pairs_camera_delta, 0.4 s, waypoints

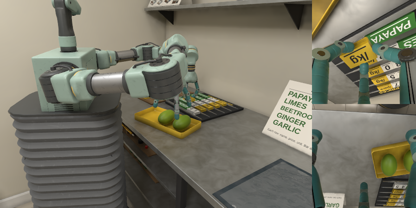R 71 15 898, 0 93 36, -7 -36 93, 142, tips 0 -82 147, 71 41 147, -71 41 147. L 183 -43 1273, 0 93 36, -53 -30 79, 36, tips 0 24 146, 24 -14 146, -23 -13 146. Base. Camera 523, 0 -93 -36

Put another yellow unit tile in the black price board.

R: position x=+0 y=+1 z=-1 rotation rx=+0.0 ry=+0.0 rz=+0.0 | L: position x=+93 y=+75 z=-109 rotation rx=+0.3 ry=+1.0 rz=-0.1 grip=-15 thumb thumb_x=+0 thumb_y=-7 thumb_z=-3 index index_x=-12 index_y=+5 index_z=-4 middle middle_x=+11 middle_y=+6 middle_z=-4 | base forward=+0 left=+0 turn_left=+0.0
